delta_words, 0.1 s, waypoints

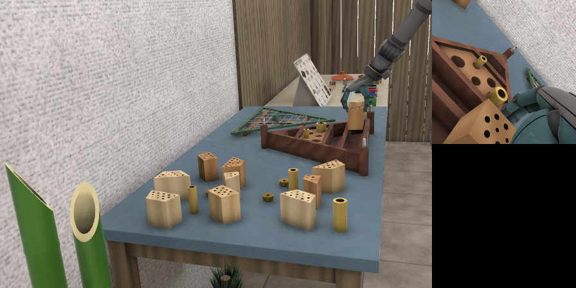R 447 361 1512, 1 100 1, -94 0 35, 41, tips 12 11 105, 20 65 105, 5 65 105. Base. Camera 491, -2 28 96, 100 8 0

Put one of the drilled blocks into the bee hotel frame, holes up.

R down 10 tipaway 0 close 14t502522496i499489498m499489497 B500500501
